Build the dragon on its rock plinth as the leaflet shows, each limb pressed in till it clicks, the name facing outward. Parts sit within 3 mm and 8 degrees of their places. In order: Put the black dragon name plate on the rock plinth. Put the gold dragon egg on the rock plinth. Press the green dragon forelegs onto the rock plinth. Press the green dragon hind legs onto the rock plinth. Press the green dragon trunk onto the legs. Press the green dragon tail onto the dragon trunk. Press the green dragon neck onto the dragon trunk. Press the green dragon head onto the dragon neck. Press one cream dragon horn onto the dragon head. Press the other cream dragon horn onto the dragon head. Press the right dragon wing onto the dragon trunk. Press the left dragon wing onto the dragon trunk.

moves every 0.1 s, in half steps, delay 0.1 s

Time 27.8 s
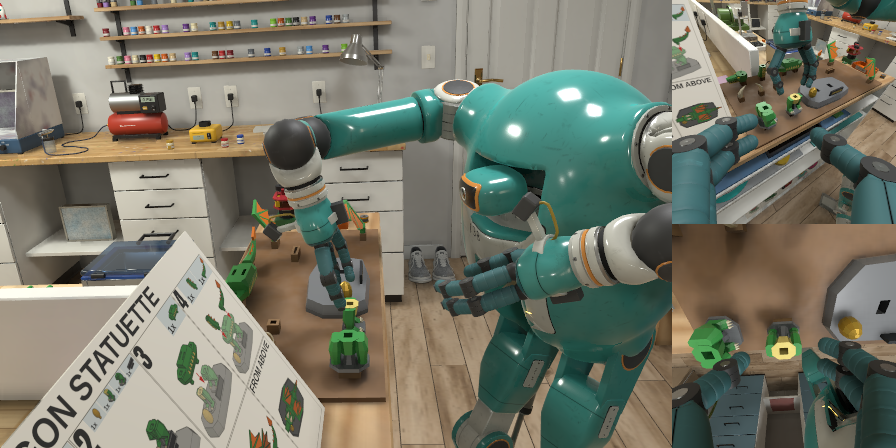C521 R495597439526597499507499600066t500458645i512541647m488541647e483555513 L535577400430543557561496579050t500534646i512467647m488467647e648574360

R516538499
R516540499t500505500i500495500m500495500
R510530500t500505500i500495500m500495500
R504516501t500505500i500495500m500495500
R502506501t500505500i500495500m500494500
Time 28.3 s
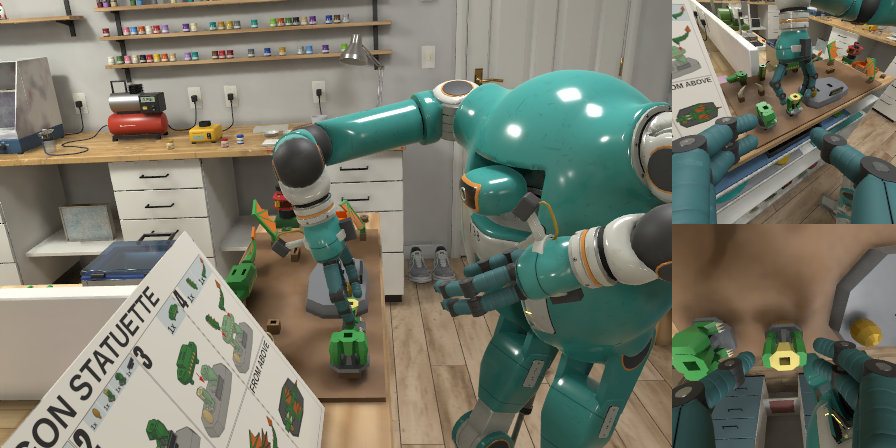C521 R498605439525597499507499600054t500464645i512535647m488535647e483559513 L535577400430543557561496579050t500534646i512467647m488467647e648574360

Rt500505500i500495500m500494500
Rt500505500i500495500m500494500
Rt500505500i500495500m500494500
Rt500505500i500495500m500494500
Rt500502500i500498500m500494500
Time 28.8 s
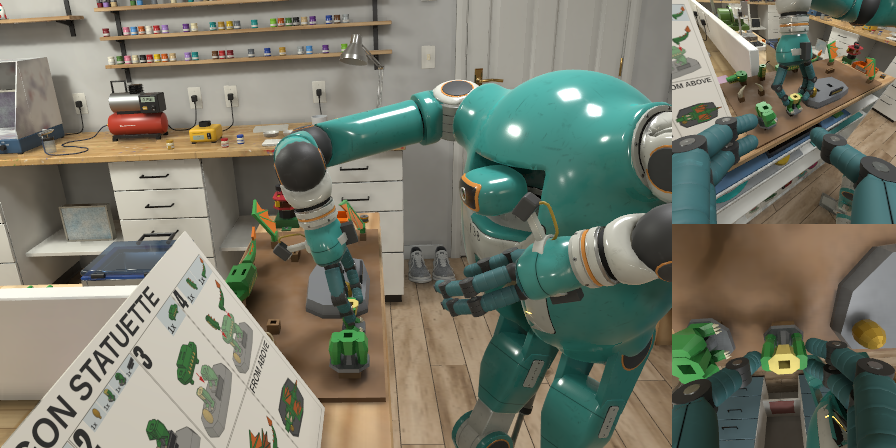C521 R498605439525597499507499600039t500471645i512528647m488527647e483560513 L535577400430543557561496579050t500534646i512467647m488467647e648574360

Rt500499500i500500499m500494500
Rt500506499i500495499m500496499
Rt500518495i500487497m500488496
Rt500524491i500483495m500485494
R500498500t500522492i500483495m500485494
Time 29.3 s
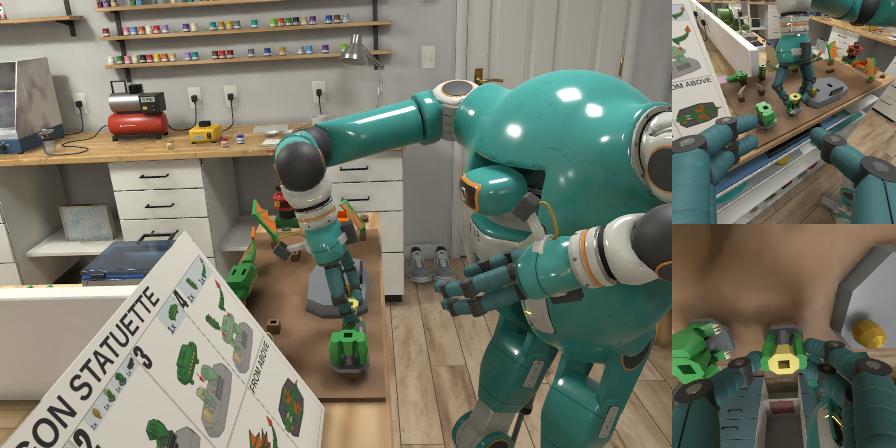C521 R498605439525597499507499600034t500473646i512526647m488522647e483560513 L535577400430543557561496579050t500534646i512467647m488467647e648574360

R500486500t500523491i500480494m500483494
R499472502499500502500t500525490i500478493m500482493
R500462503497508508500t500528488i500475492m500480492
R501458506496520512500t500529487i500474491
R501464508494528515500i500472490m500488496
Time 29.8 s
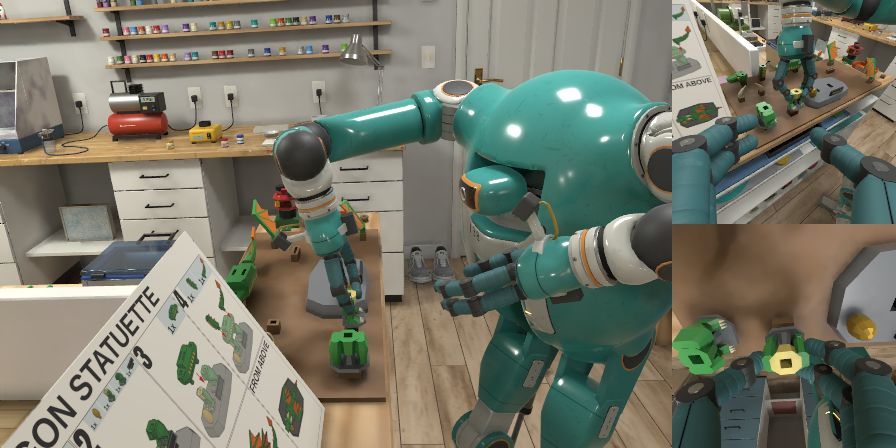C521 R498601439523597498510500600028t500476645i512527647m488515644e482557514 L535577400430543557561496579050t500534646i512467647m488467647e648574360

R500476514494530515500
R499484519494532515500
R499486522494532513500t500523491i500476492m500492497
R499486526492534511500t500519493i500478493m500495498
R496488529491534509500
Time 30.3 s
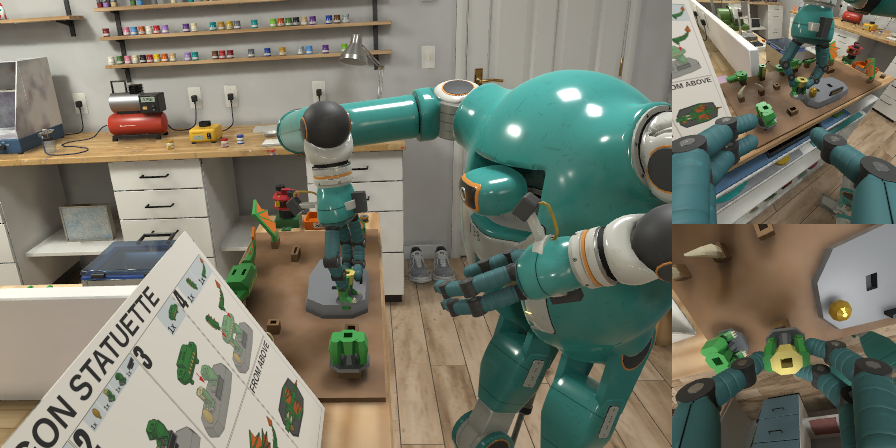C521 R498594443507599488536509593028t500476644i512527647m488515645e480552522 L535577400430543557561496579050t500534646i512467647m488467647e648574360

R495490531493534507500
R496492534491534506500
R496492534490534503500
R495492535492536501500
R493494537493536500500
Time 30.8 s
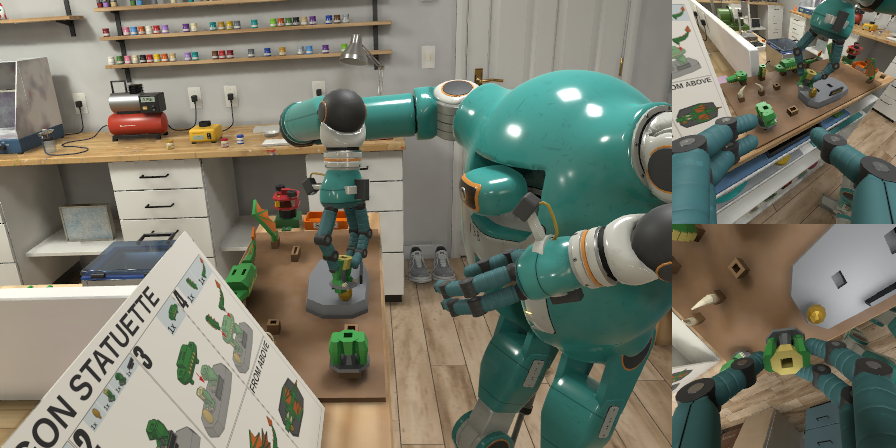C521 R496591452494598479563520575028t500476644i512528647m488515645e479551533 L535577400430543557561496579050t500534646i512467647m488467647e648574360

R493496537492534497500
R493496537492534494500
R493496537493536493500
R493498537494536491500
R495500535495534489500m500495499
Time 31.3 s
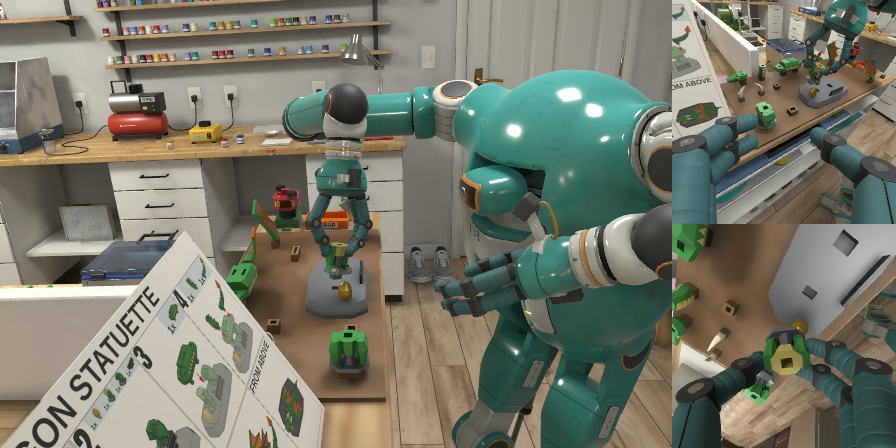C521 R494589463489596474587522545028t500476644i512528647m488515645e480551548 L535577400430543557561496579050t500534646i512467647m488467647e648574360

R494502533496534488500
R493504527496534488500
R494506525498532486500
R497512522500532483500
R496518517498532482500
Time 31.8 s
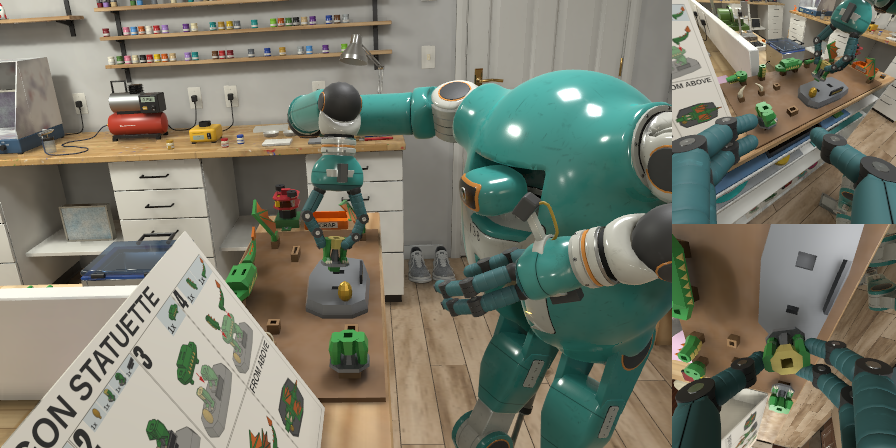C521 R493590470491596474598514517029t500476644i512528647m488516645e481552556 L535577400430543557561496579050t500534646i512467647m488467647e648574360

R495524511500530483500
R498530506502522487500
R502532501501512491500
R500520500
R500508500
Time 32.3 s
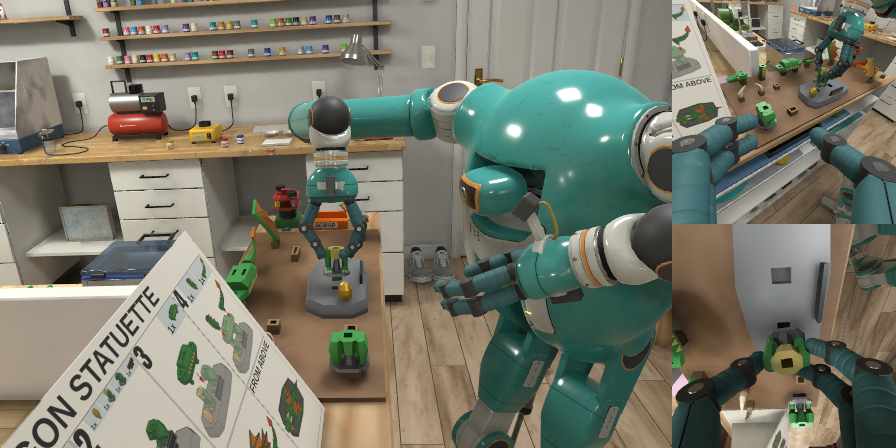C521 R493597473498597475600500494029t500476644i512528647m488516645e482556560 L535577400430543557561496579050t500534646i512467647m488467647e648574360

hold
Ri500477492m500495499
hold
hold
R498502496508504499500
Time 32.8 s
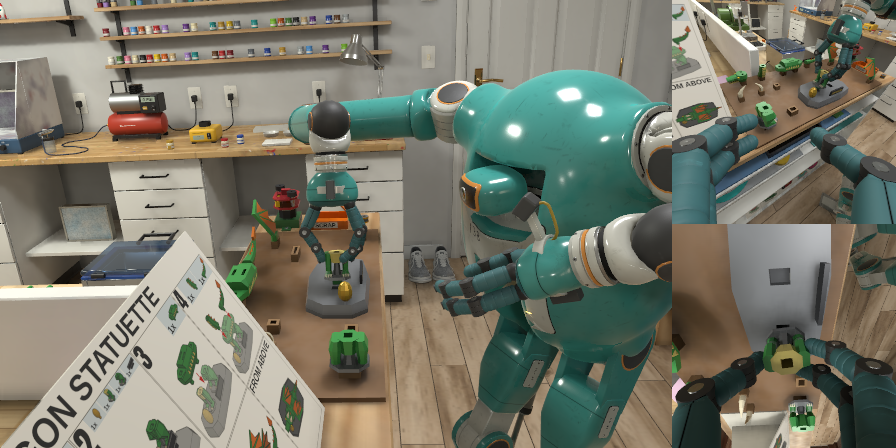C521 R493598473499597475600500494029t500476644i512528647m488516646e483556560 L535577400430543557561496579050t500534646i512467647m488467647e648574360

R496502495514508498500
R496504492517510497500
R496504492517510497500
R498506496511506498500
R500506500
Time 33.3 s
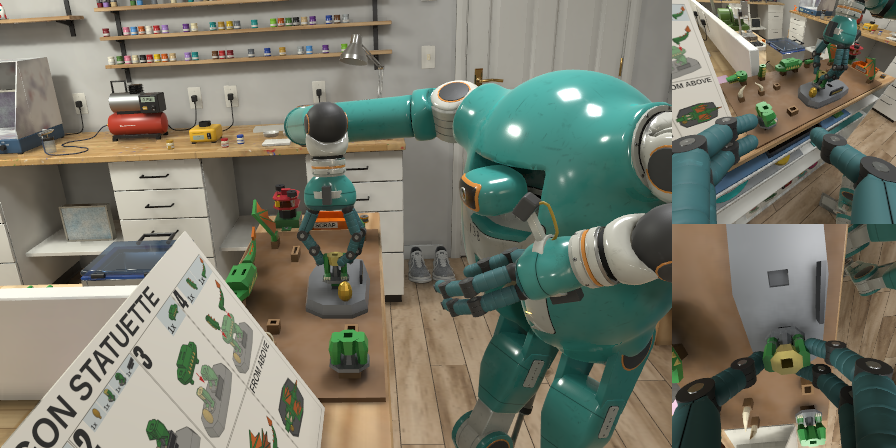C521 R492599472500599486599499487029t500476644i512528647m488516646e481556552 L535577400430543557561496579050t500534646i512467647m488467647e648574360

R500510503
R500512500
R500510500
R500506500
hold
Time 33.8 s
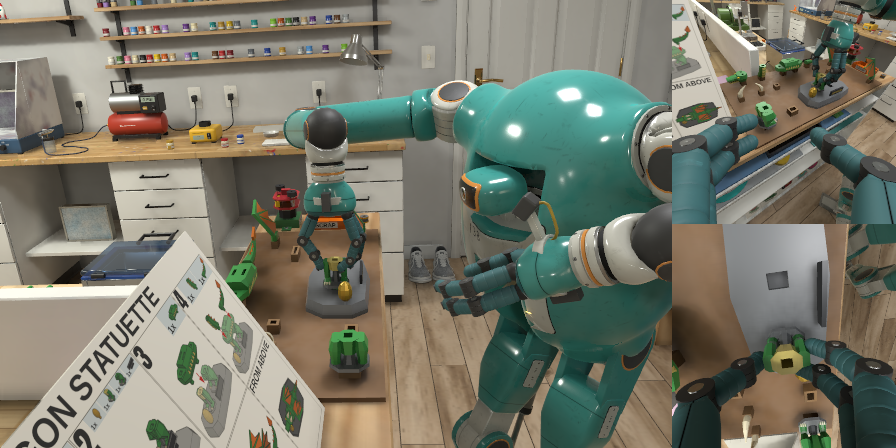C521 R492602472500599488599499486029t500476644i512528647m488516646e481557551 L535577400430543557561496579050t500534646i512467647m488467647e648574360

hold
hold
R500508500
R500516500
R500518500498498499500
R500516500i500476491m500496499
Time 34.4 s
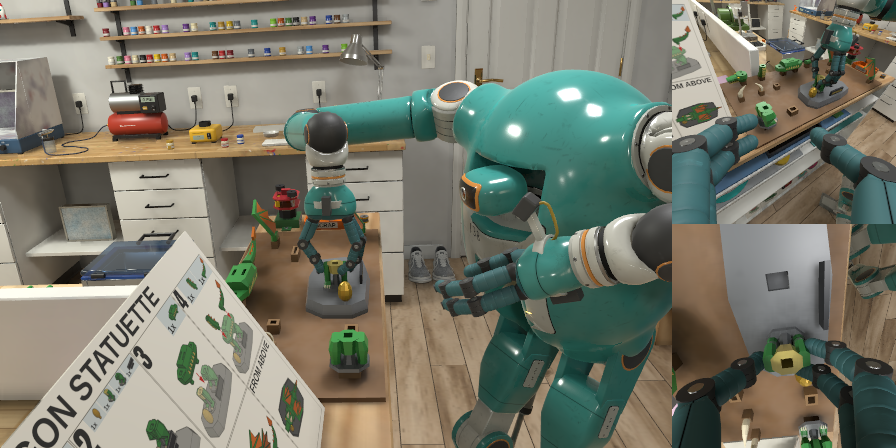C521 R492604472500599488599499487029t500476644i512528646m488516646e481558552 L535577400430543557561496579050t500534646i512467647m488467647e648574360

R502520501t500522492i500474490m500494498
R502524501t500524490i500472489m500491497
Rt500527488i500474492m500483492
R502518501i500474493
R502508501t500526489
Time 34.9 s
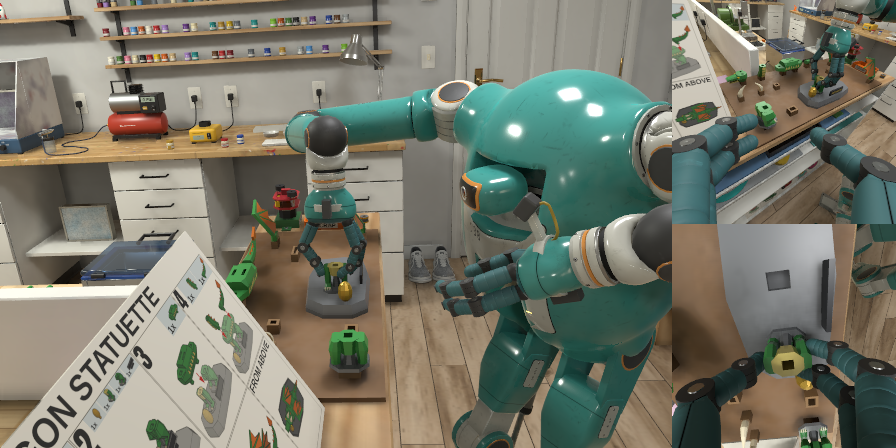C521 R492605472499599487599499487027t500477644i512528645m488515645e481559552 L535577400430543557561496579050t500534646i512467647m488467647e648574360

R502500501
R502496501
R502494501
R502494501t500524491i500475493m500486494
Rt500525490i500474493m500485493
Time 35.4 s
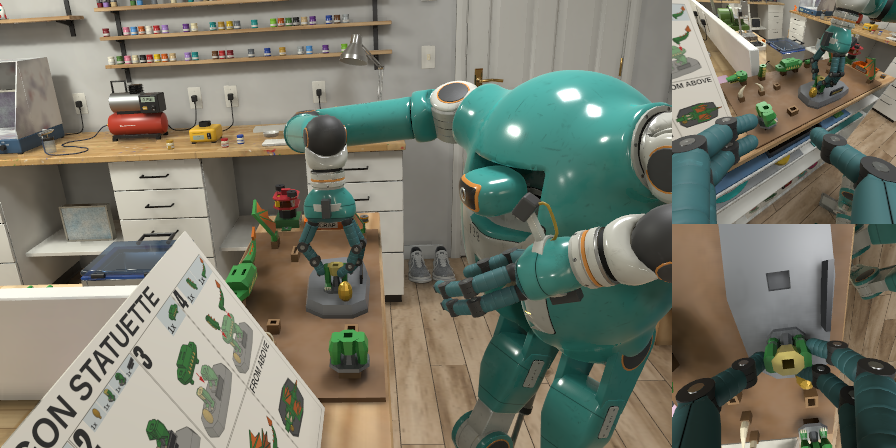C521 R492604472500599488599498487027t500477644i512529646m488515645e481558552 L535577399430543557561496579050t500534646i512467647m488467647e647574360

Rt500526489i500473492m500483493
Rm500483492
Rt500520492i500479494m500487494
R500498500t500507498i500493499m500496498
R500500500500502500500t500499500i500501500m500501500
Rt500498500i500502500m500502500
R500496503t500497500i500503500m500503500
R500476507t500496500i500503500m500504500
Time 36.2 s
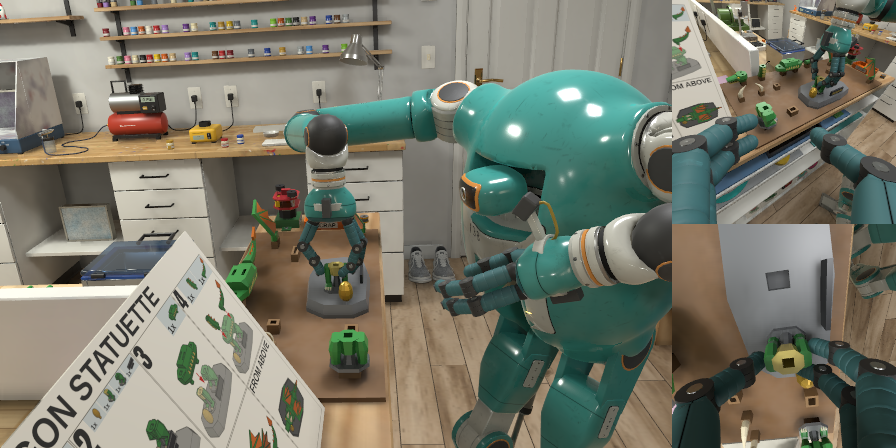C521 R492604472500599488599499486032t500475644i512531647m488517646e481558552 L535577400430543557561496579050t500534646i512467647m488467647e648574360

R500452510499498502500t500487501i500511500m500521500
R506440492489498512500t500480501i500518500m500530499
R510442465482498522500t500482501m500527500
R513458430483498520500i500507500m500513500e489478446
R513472406487498515500t500495500i500501500
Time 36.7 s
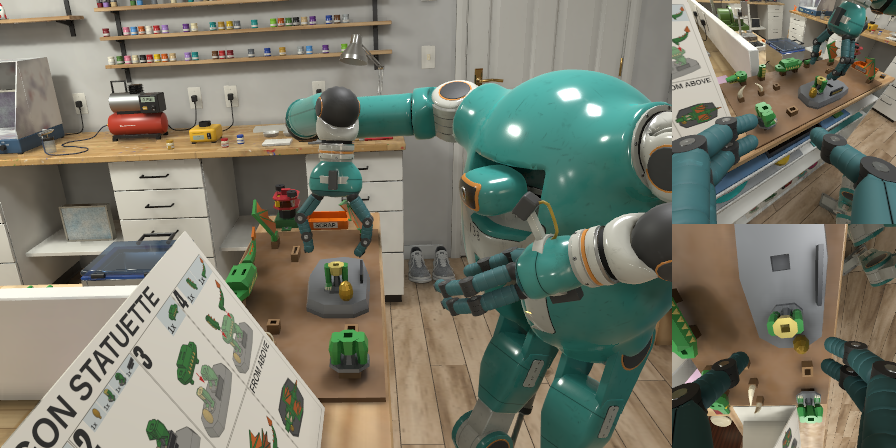C521 R493591467489597479599508487076t500455646i512548647m488547646e480552551 L535577400430543557561496579050t500534646i512467647m488467647e648574360

R514482394491498509500i500499500
R512486393494496505500m500499500
R512492393497496500500
R510496392501496496500
R507504393505496489500
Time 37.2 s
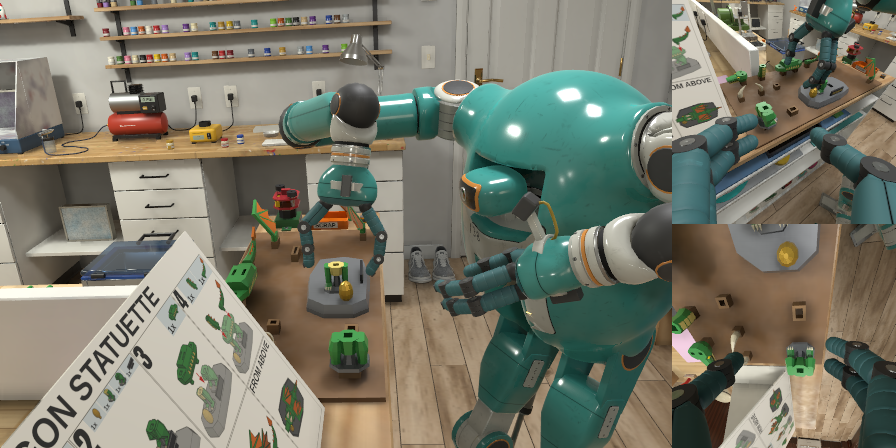C521 R496587438485595474599512490079t500452646i512548647m488548646e480550524 L535577400430543557561496579050t500534646i512467647m488467647e647574360

R507518400509496484500
R505540427509496484500
R501552461505496489500
R499540484502498494500
R498518496500500497500
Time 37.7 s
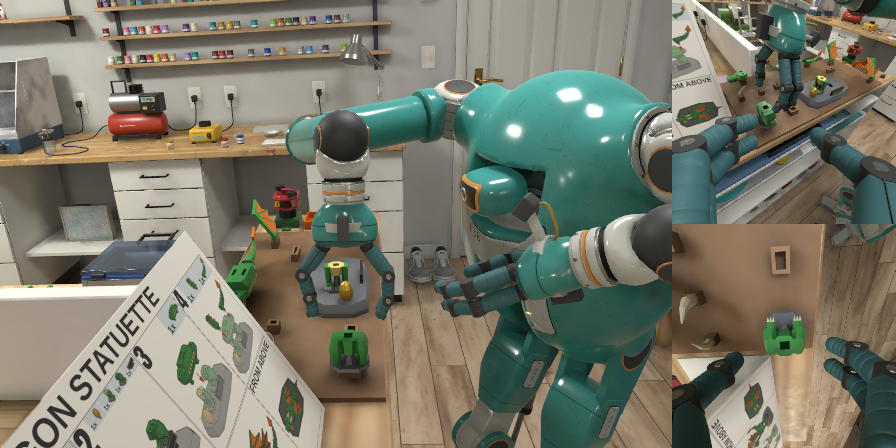C521 R497596419498598480600501494079t500452646i512548647m488548646e486553503 L535577399430543557561496579050t500534646i512467647m488467647e647574360

hold
R500500500
hold
hold
R501520496t500504500i500496500m500495500
R501540491
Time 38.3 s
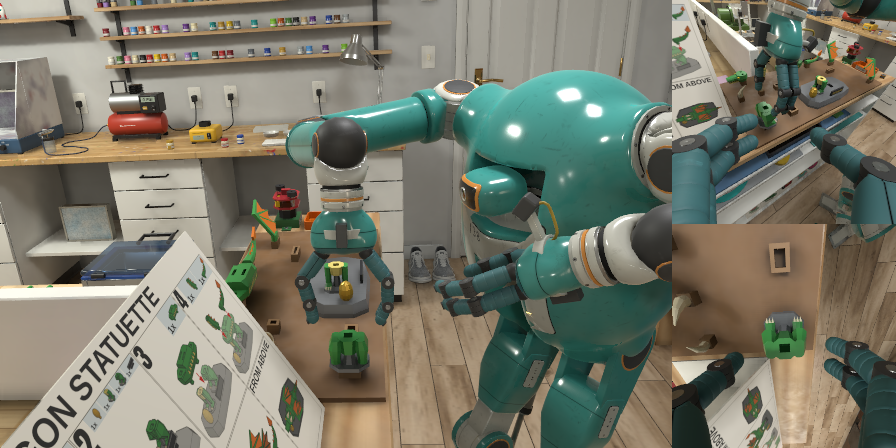C521 R497597419498598480600500494079t500452646i512548647m488547646e486554503 L535577400430543557561496579050t500534646i512467647m488467647e647574360

R499544492t500504500i500495500m500495500
R499532494i500495500m500495500
R500516497t500502500i500495500m500495500
R501506498t500504500i500495500m500495500
Rt500505500i500495500m500495500
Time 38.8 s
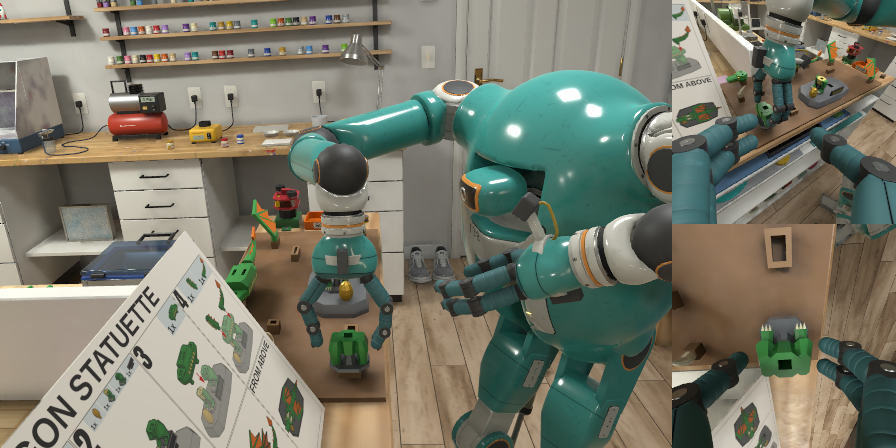C521 R497605417498598480600501494066t500457646i512541647m488540646e487559502 L535577400430543557561496579050t500534646i512467647m488467647e647574360

Rt500505500i500495500m500495500
Rt500505500i500495500m500495500
Rt500505500i500495500m500495500
Rt500505500i500495500m500495500
Rt500505500i500495500m500495500
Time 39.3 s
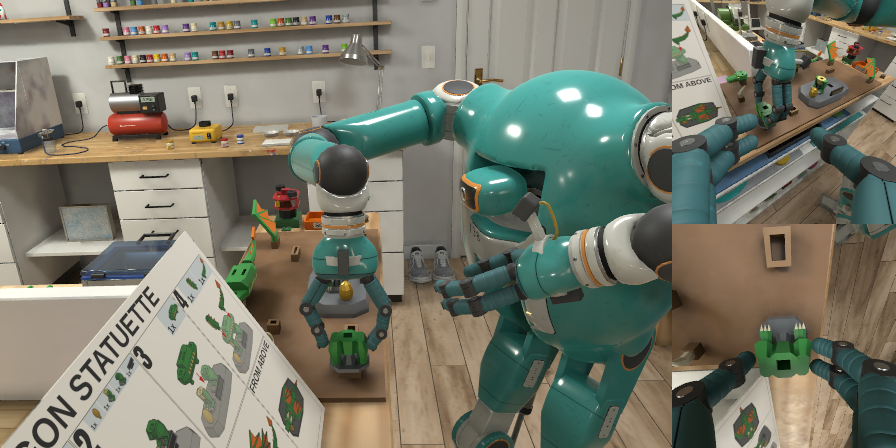C521 R497605417498598480600501494051t500465646i512534647m488532646e487559502 L535577400430543557561496579050t500534646i512467647m488467647e647574360

Rt500501500i500499500m500499500
Rt500512497i500491498m500492498
R499498502t500523493i500482495m500483496
R499486502t500531489i500475493m500477493
R498472499502498501500
R500464500498488506500t500530490i500475493m500476493
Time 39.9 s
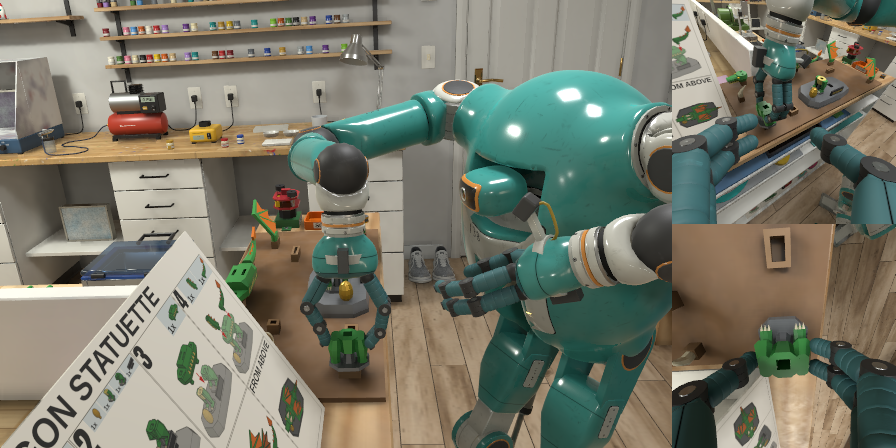C521 R497604417498598480600500494046t500468645i512532647m488531646e487558502 L535577400430543557561496579050t500534646i512467647m488467647e647574360

R500464503497478510500
R501470508498470513500
R499472512497466515500
R500476514497466515500
R500478517498466516500
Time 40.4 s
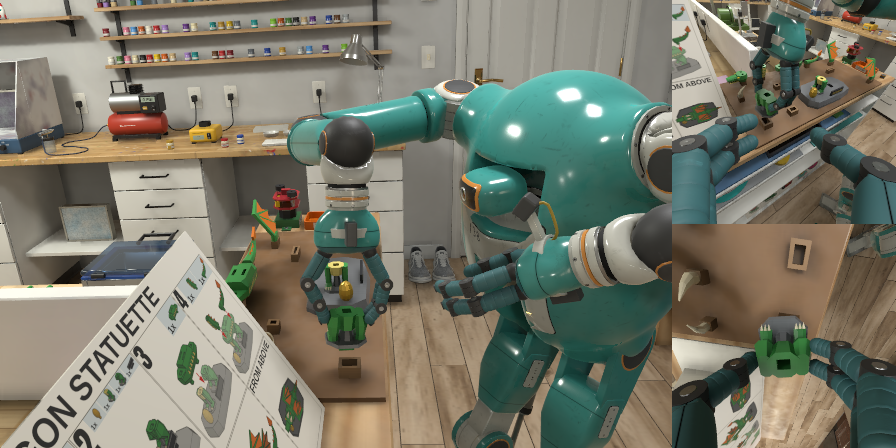C521 R497595418494597477598510515046t500468645i512532646m488530646e486553503 L535577400430543557561496579050t500534646i512467647m488467647e648574360

R501482520500466514500
R500482524501466516500
R499484526501466516500
R498486528502466514500
R499488529504466512500
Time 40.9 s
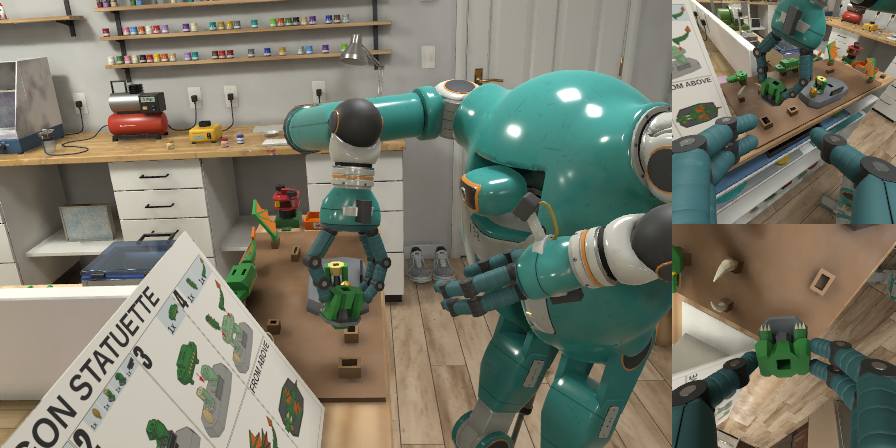C521 R497590424487596474586524545046t500468645i512532646m488530646e483549509 L535577400430543557561496579050t500534646i512467647m488467647e648574360

R501488530505466513500
R499488533505466513500
R499490536505466513500
R499490536505466513500
R498492538508466513500
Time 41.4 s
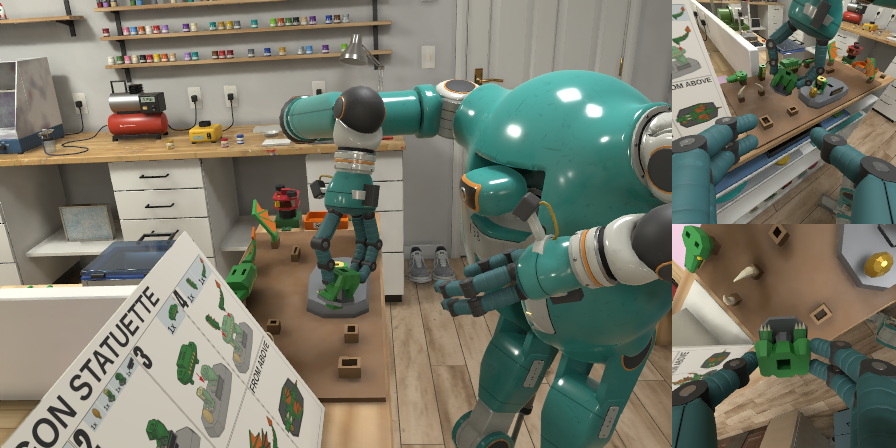C521 R497587433484595473563531571046t500468645i512532646m488530646e481546517 L535577400430543557561496579050t500534646i512467647m488467647e648574360

R498492538509466511500
R498494538509466511500
R498494538509466511500
R497494539509464511500
R498496540510464510500
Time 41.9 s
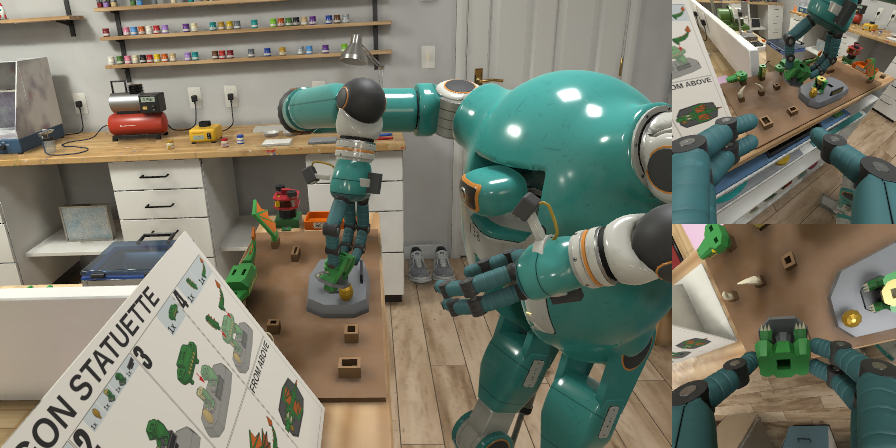C521 R496585443481595475534530589046t500468645i512532646m488530646e480543526 L535577400430543557561496579050t500534646i512467647m488467647e648574360

R498496540510466510500
R498496540511466508500
R497498539511466508500
R497500539513466506500
R498500540513466506500
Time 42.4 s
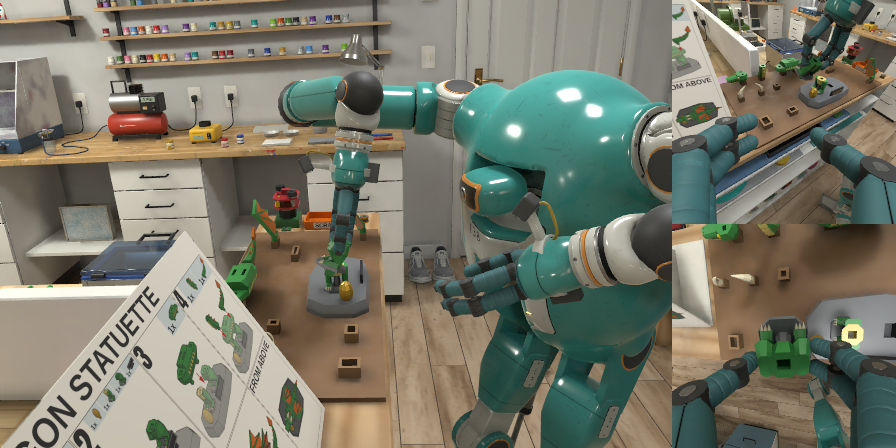C521 R495584454481596478500522597046t500468645i512532646m488530646e479541535 L535577400430543557561496579050t500534646i512467647m488467647e648574360

R497500539513466506500
R498500538514466505500
R498502538512466504500
R498502538513466502500
R496502537515466503500
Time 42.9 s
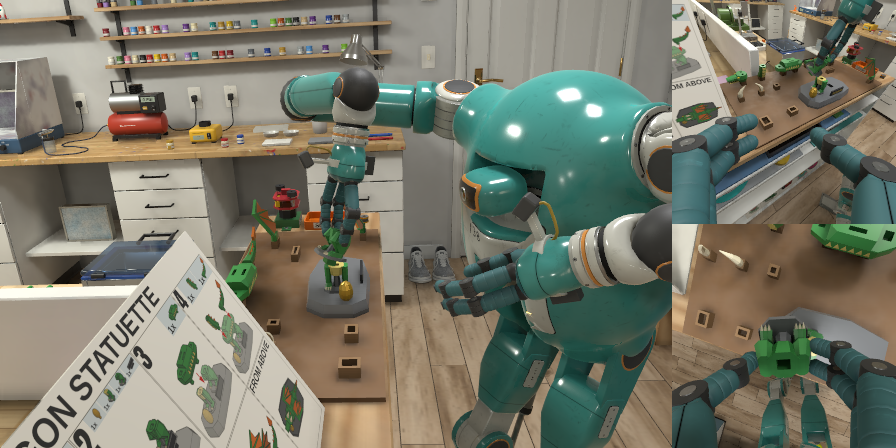C521 R495584465482597484467510594046t500468645i512532646m488530646e480540543 L535577400430543557561496579050t500534646i512467647m488467647e648574360

R497504535515466503500
R497506535514466500500
R497506532516466499500
R497506532516466499500
R498506530514466498500
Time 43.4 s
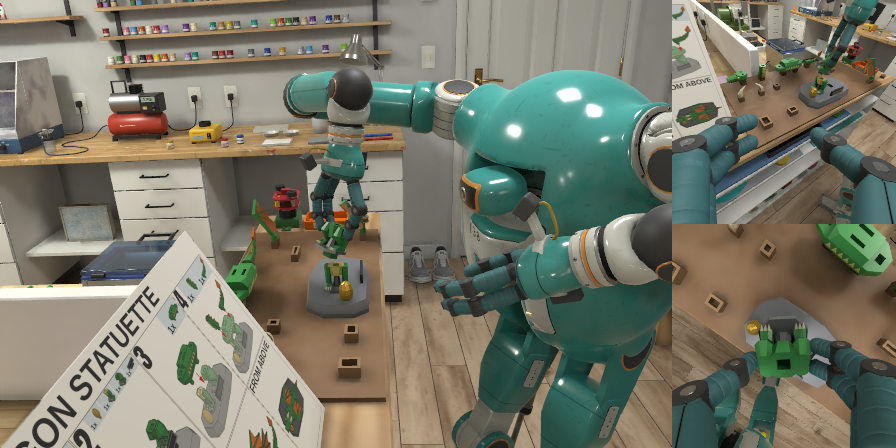C521 R494585475485599492439497579046t500468645i512532646m488530646e480539550 L535577400430543557561496579050t500534646i512467647m488467647e647574360

R498508528515466496500
R496508527515466496500e502496511
R498510523513466495500e503496510
R499510522515466493500
R498512520515468493500
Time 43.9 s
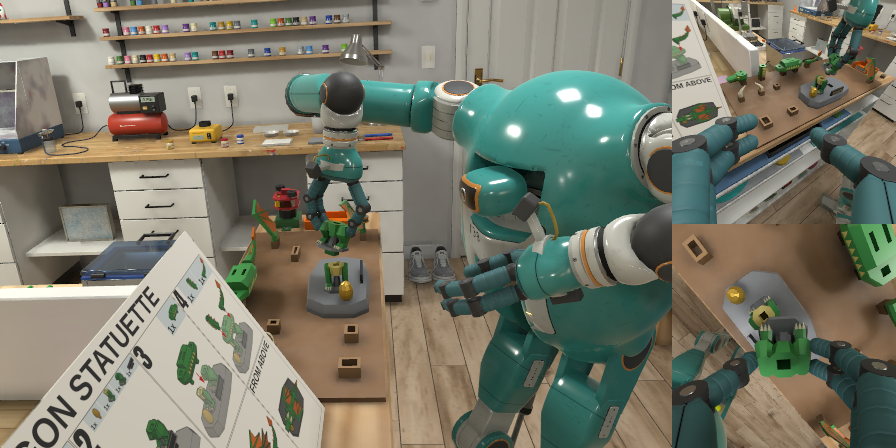C521 R494588482490600501416491554046t500468645i512532646m488530646e481539553 L535577400430543557561496579050t500534646i512467647m488467647e647574360

R497516518516468492500
R497514515514468490500
R499516512514468490500e499498492
R500520507515468489500e498488486
R499522504514468488500
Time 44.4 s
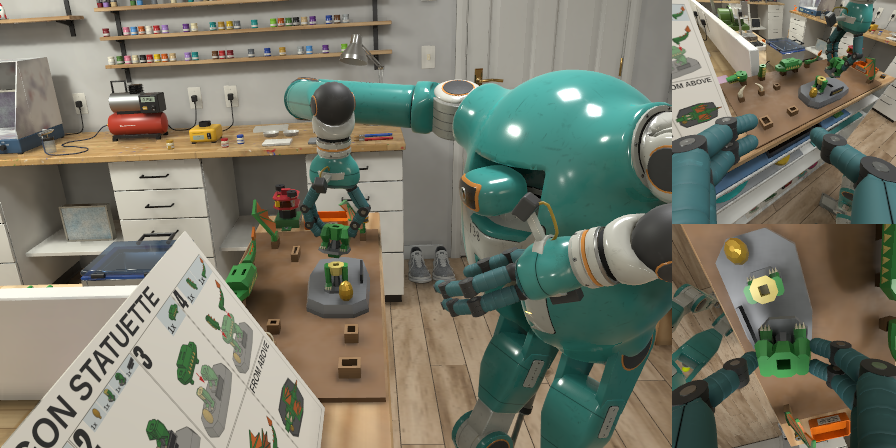C521 R494592487497599513403493525046t500468645i512532646m488530646e481541553 L535577400430543557561496579050t500534646i512467647m488467647e648574360

R498524503510478490500
R500526503506488495500
R500518500503494500500
R500508500500498500500
hold
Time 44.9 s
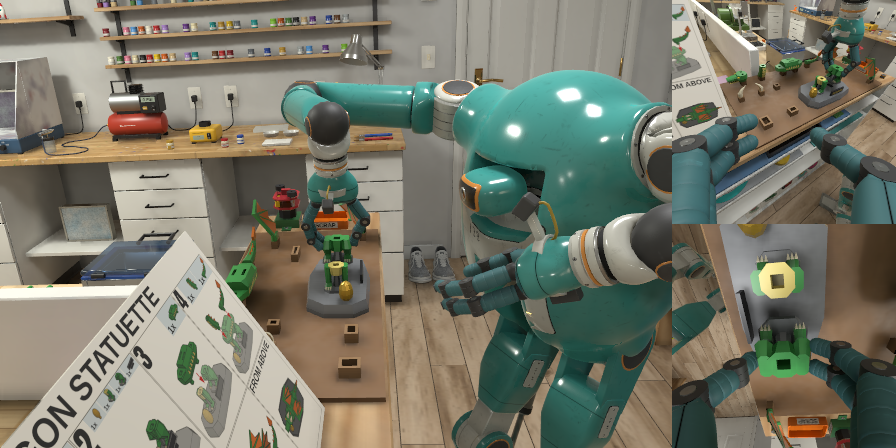C521 R493598488501598521400499507046t500468645i512532646m488530646e480542549 L535577400430543557561496579050t500534646i512467647m488467647e647574360

hold
hold
R501502498500498500500
R501504498498498499500
R501506498
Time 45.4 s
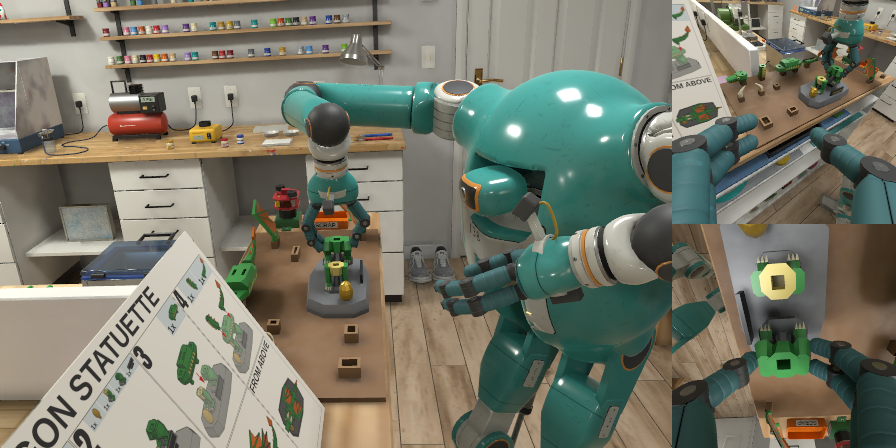C521 R494598488501598521400500506046t500468645i512532646m488530646e480543549 L535577400430543557561496579050t500534646i512467647m488467647e647574360

R500508500
R500510500
R500510500
R500508500
R500506500
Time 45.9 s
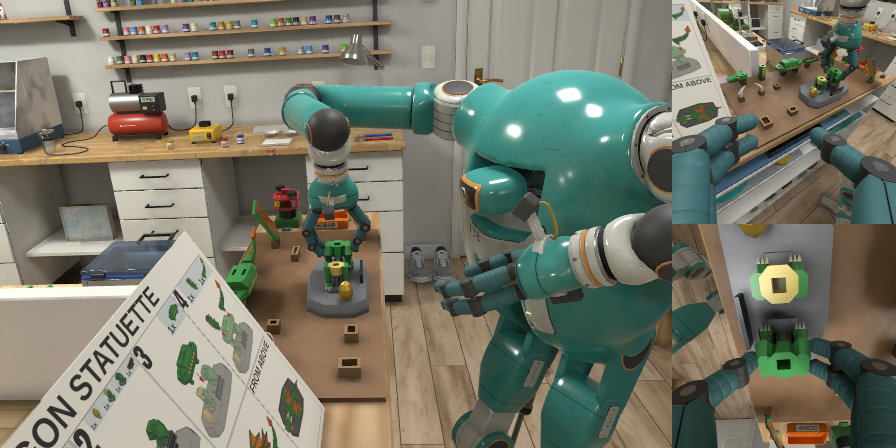C521 R494601488501598520400500506046t500468645i512532646m488530646e480544550 L535577400430543557561496579050t500534646i512467647m488467647e647574360

hold
hold
hold
R500508500
R500516500
R500520500
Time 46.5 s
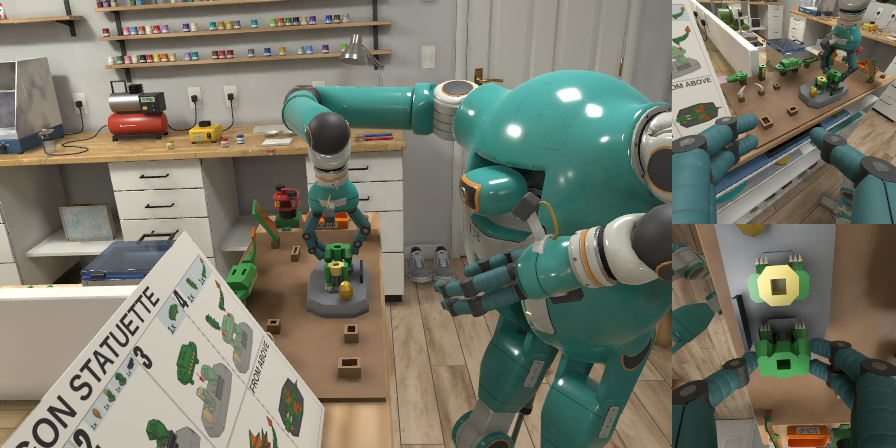C521 R494603488501598520400500506046t500468645i512532646m488530646e480545550 L535577400430543557561496579050t500534646i512467647m488467647e647574360

R501518498
R500520500
R500524500501500498500
hold
hold
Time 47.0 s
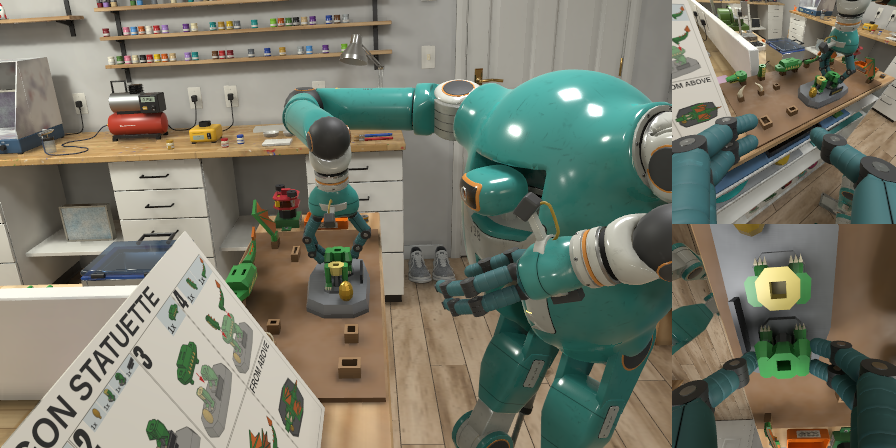C521 R494604488501598520400500506046t500468645i512532646m488531646e480546549 L535577400430543557561496579050t500534646i512467647m488467647e648574360

R502512501
R502502501
R502498501
R500496500
hold
hold
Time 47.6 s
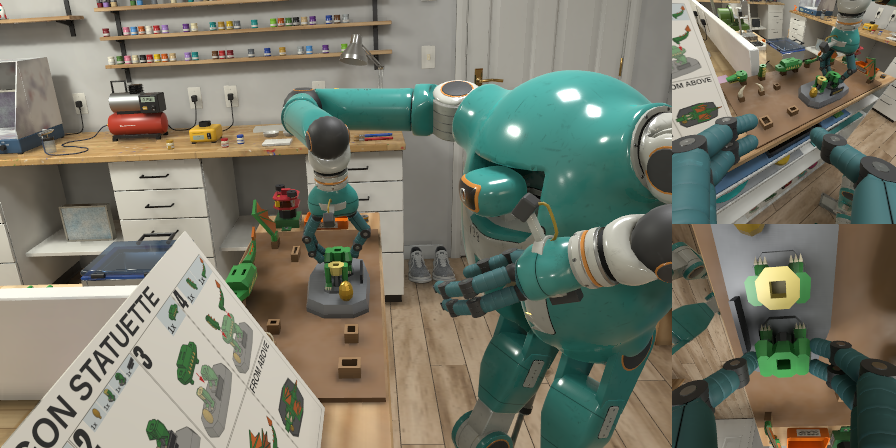C521 R494604488501598521400500506046t500468645i512532646m488530646e480546549 L535577399430543557561496579050t500534646i512467647m488467647e647574360

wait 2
R500498500t500516496i500487497m500488497
R500500500t500501500i500499500m500499500
Rt500499500i500501500m500501500
R500496500t500498500i500503500m500503500
R501476496t500497500i500503500m500503500
R497454490498500503500t500492500i500507500m500508500
